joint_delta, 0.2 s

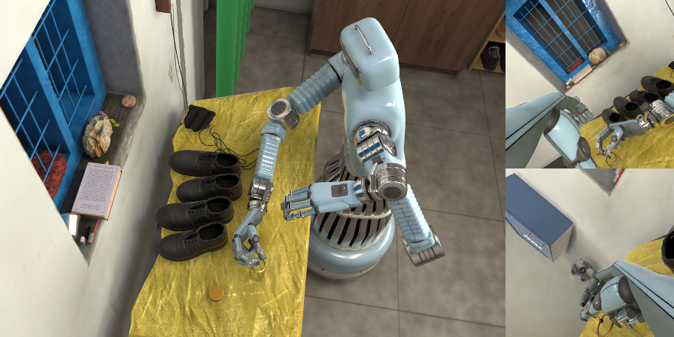R joints 84 -10 -73 55 -130 -7 -79, 430 490 839, -65 76 0, 76 65 0, 4, tips 16 80 126, 25 101 127, 7 101 127, -10 64 58, -22 62 51. L joints -34 72 109 121 108 -98 15, 306 427 1048, 0 0 -100, -100 0 0, 108, tips 16 -23 126, 25 -155 127, 7 -155 127, -11 -156 122, -28 -156 103. Torso joints 198. Camera 518 1062 2195, -4 -55 -84, -100 -4 7

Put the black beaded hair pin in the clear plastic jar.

R502497489488507488500498t500500500m500500500r500500500l501500500 L500501501500501499500500
